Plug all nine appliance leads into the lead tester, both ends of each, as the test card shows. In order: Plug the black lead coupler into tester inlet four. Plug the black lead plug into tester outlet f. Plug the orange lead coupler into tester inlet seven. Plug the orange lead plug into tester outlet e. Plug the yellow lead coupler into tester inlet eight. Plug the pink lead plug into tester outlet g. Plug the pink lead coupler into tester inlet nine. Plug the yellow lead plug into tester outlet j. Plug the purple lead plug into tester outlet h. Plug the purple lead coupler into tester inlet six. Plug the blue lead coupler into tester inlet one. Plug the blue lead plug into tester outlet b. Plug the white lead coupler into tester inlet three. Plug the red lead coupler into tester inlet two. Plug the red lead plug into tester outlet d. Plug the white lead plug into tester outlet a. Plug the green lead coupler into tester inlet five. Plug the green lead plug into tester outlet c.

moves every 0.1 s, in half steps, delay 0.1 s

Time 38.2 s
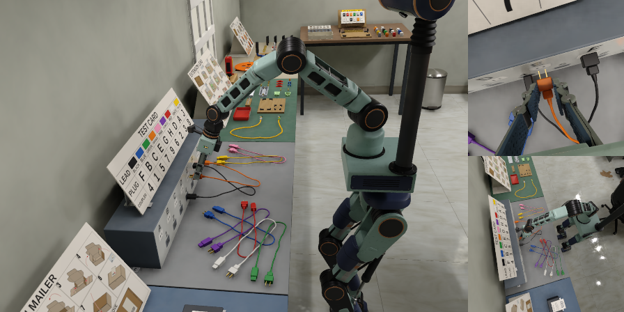C529 R452711604465593506517500599026e541590575

R491500504
R490500502
R492500501
R488498502
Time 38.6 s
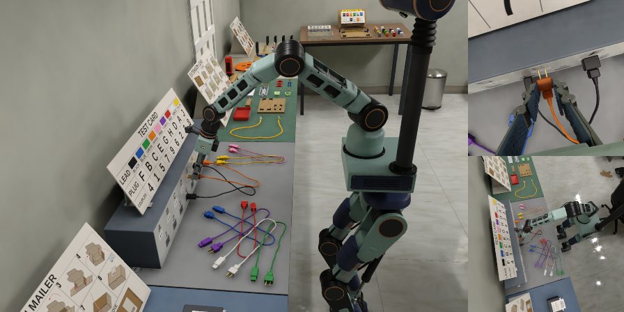C529 R450712604466594506517500599026e539592574

R484498502
R480498503
R475498503
R472500504
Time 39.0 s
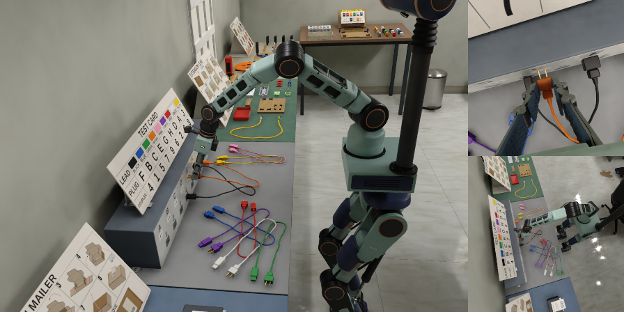C529 R450711604468595506517500599026e538593574

R467500504
R496504501500500500500
hold
hold
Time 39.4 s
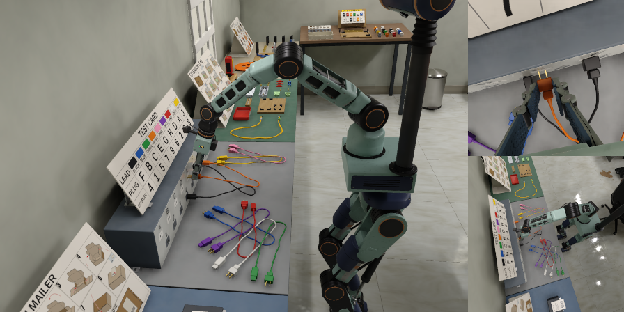C529 R450712604469595505517500599026e538594574

hold
hold
hold
R504500499
R512500498
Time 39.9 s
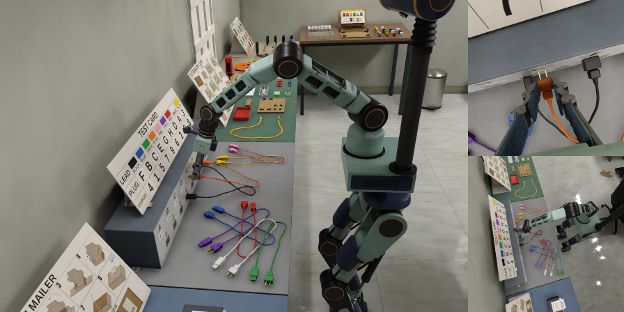C529 R450712604469595505517500599026e538594574

R518500495500500504500
R516498496500502506500
R510500498
hold
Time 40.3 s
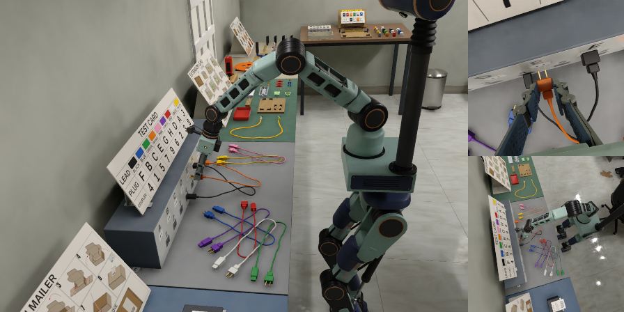C529 R453712604466594506517500598026e541590575

R500500500
hold
hold
hold
R496500501
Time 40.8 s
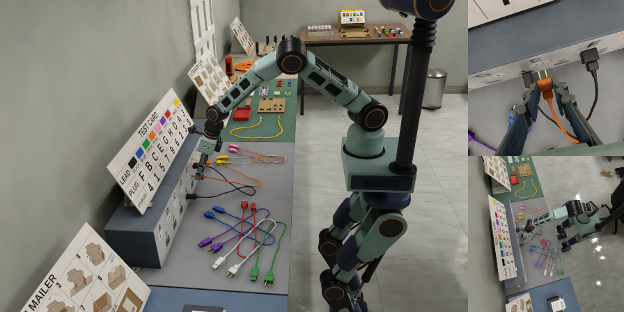C529 R453712604466594506518500598026e541590574

R490500502501498502500
R488500502
R490500502
hold
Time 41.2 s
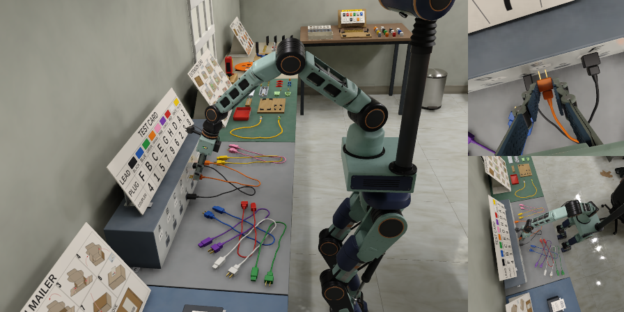C529 R451712604466594506517500599026e540591575

hold
R500500500
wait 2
R497500499
R496500500499502498500
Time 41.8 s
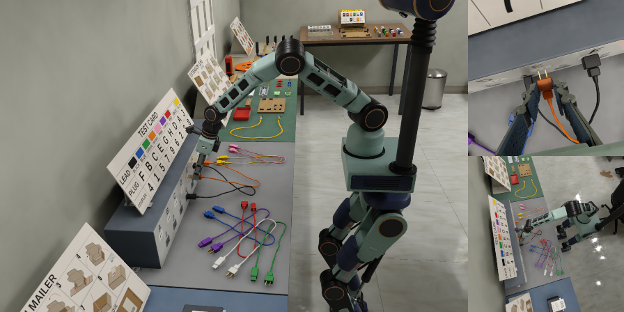C529 R451712604465594506517500599026e540591575

R494500500
R492502501
R490500502
R488500502
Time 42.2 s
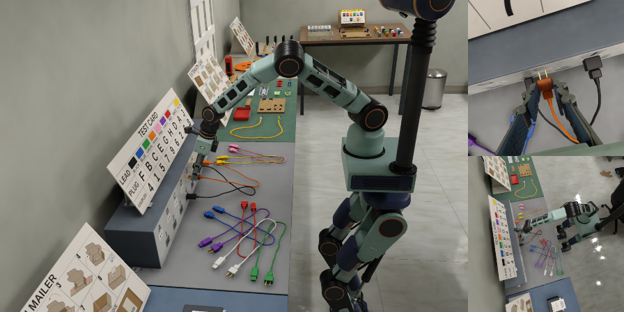C529 R450712604467594506518500598026e539593574

R488500502
R486500503
R484500502
R486500503
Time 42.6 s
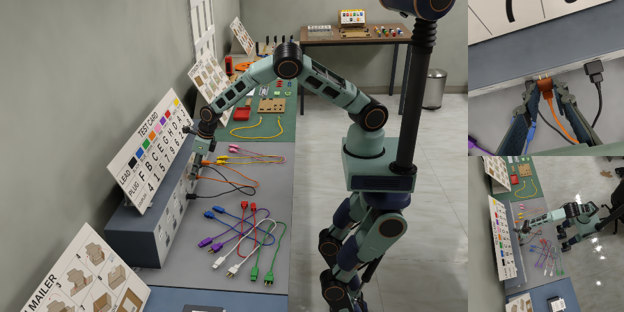C529 R448712604467594506518500598026e538594575

R484500504
R480500503
R476500505
R476500505
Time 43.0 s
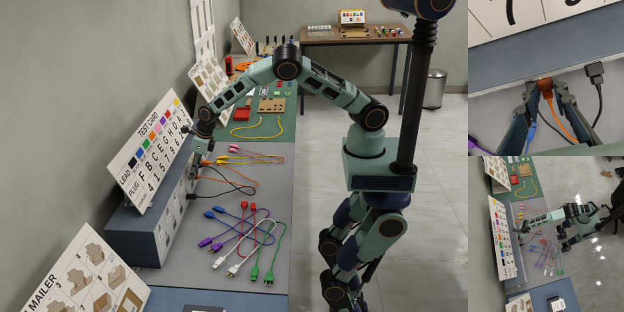C529 R447712604468595505517500598026e537595575

R484500504
R492500501
R496500501
R498500501
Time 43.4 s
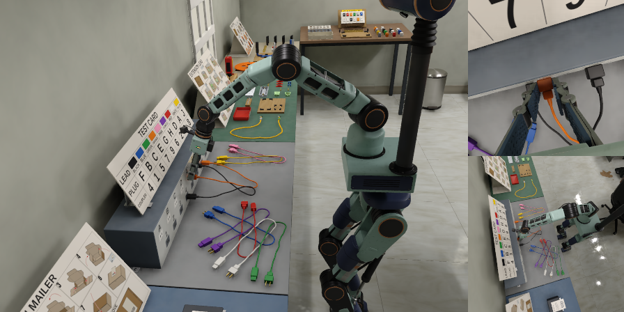C529 R446712605467594505517500599026e536596575

hold
R498500501501500502500
hold
R498500501501500502510
R498500501501500502507
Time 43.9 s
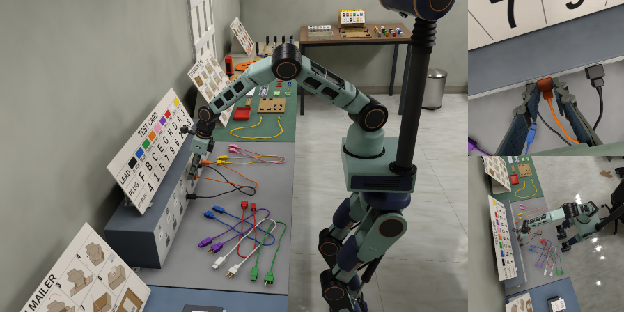C529 R446712605467594506517500599026e537595575

hold
hold
hold
R510486498
R524466501
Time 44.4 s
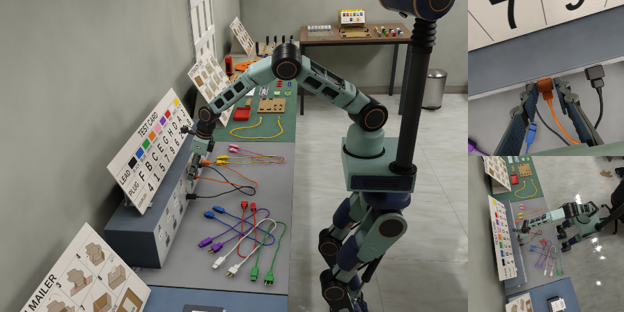C529 R446712605466594506517500599033e537595575

R541452523
R555452554
R554466584500498500500
R548484604500496500500e522476562
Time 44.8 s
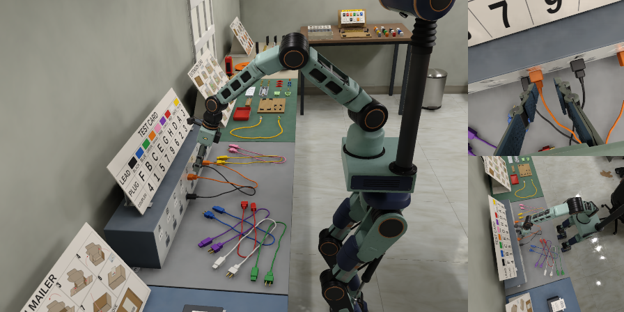C529 R454703610465594506517500599033e544586578

R540500615501494502500e513490572
R534508616499494503500e509498578
R535508619500496504500
R534508617501494504500
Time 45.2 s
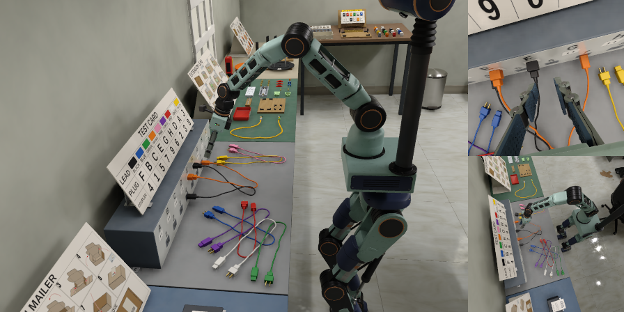C529 R463702634464593505513500599033e548583594

R533508614501494504500
R532510616501496504500
R533518614499496503500
R532528612501494504500
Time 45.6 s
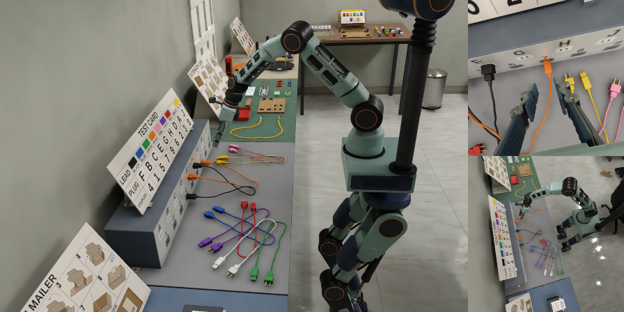C529 R471704659461592503509500600033e551585611

R528550594501494504500e500542573
R522572575501496504500
R513578544
R505566519501500502500
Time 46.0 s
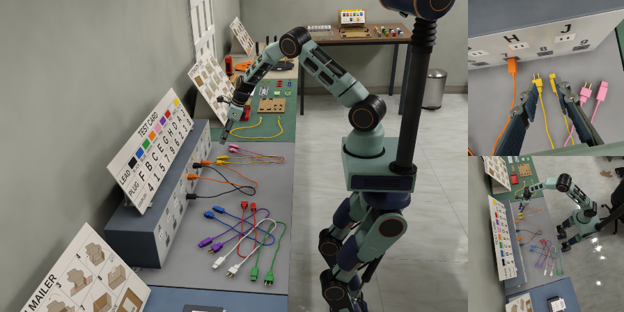C529 R477714680459591501505501600033e551594628

R501538502
R499514498
hold
hold
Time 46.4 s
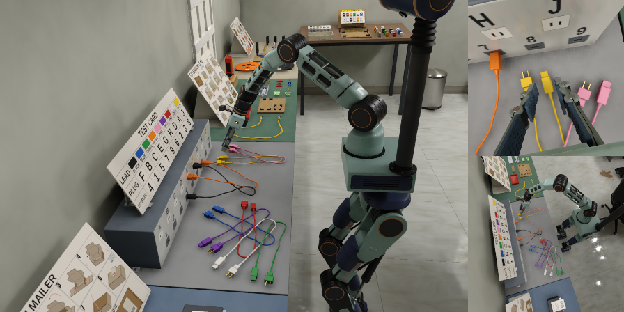C529 R477724683458591502505501600033e550600634

R498504501500500500496
R496526501500496500500
R492548501500494500500
R492558501500496500500
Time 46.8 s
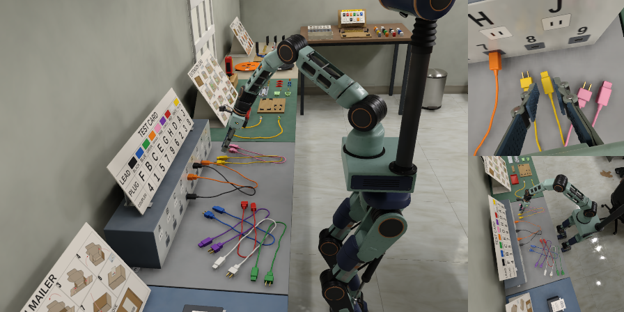C529 R477726683458591501504500600029e550602635

R494550500
R497528499
R499508498
hold
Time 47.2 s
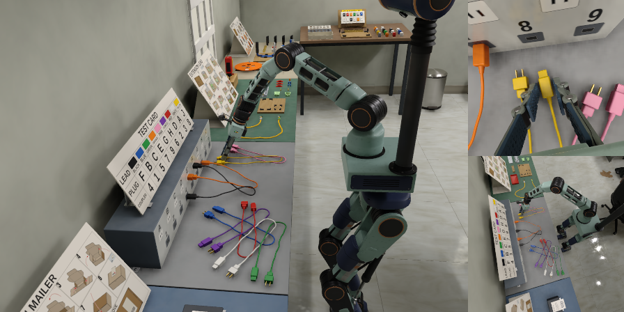C529 R476736683458591500502501600029e548609638

hold
R501500502500498500471
hold
hold
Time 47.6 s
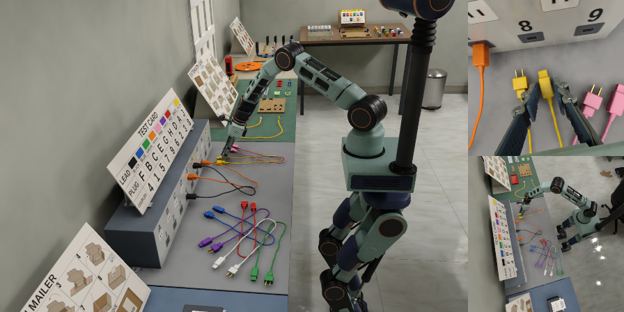C529 R476736683458591500502500600029e548609639

hold
hold
hold
R506482493
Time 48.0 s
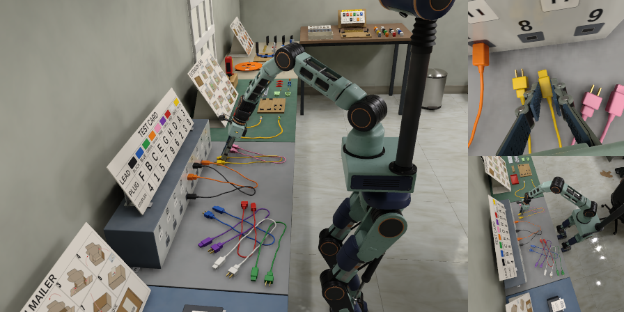C529 R476736683458591500501500600020e548609639

R506464489500504500500
R488460490500518500500
R462468491500530500500
R452482493500524500500
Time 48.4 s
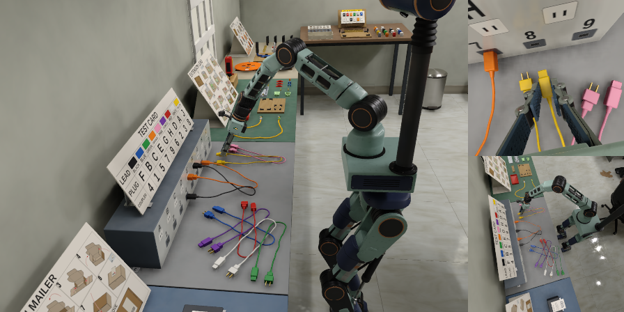C529 R475729681458591504510501599020e548604635

R458494497
R470502501
R479500502
R490500502501500502500
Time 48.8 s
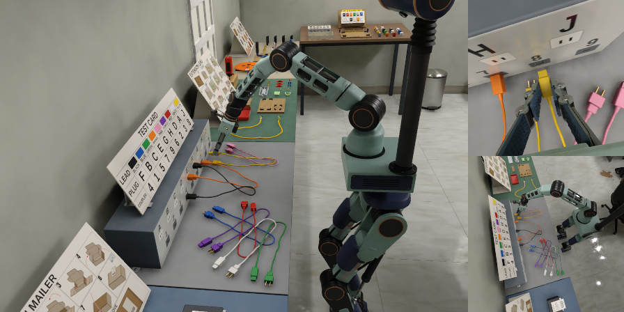C529 R466728681458591507517500598020e542606629

hold
hold
hold
R497500499
